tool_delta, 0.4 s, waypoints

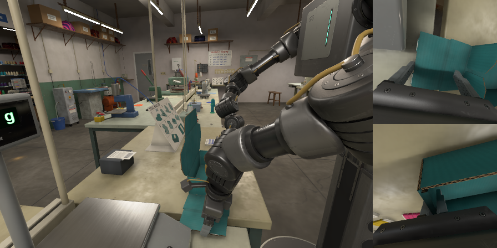R 131 420 787, -37 93 10, -26 1 -97, 9. L 51 423 448, -17 93 33, 26 -28 92, 97. Base. Camera 454, -1 28 96, 100 3 0

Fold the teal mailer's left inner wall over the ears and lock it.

R502501504500501501491 L505498486470501491499 B500500500
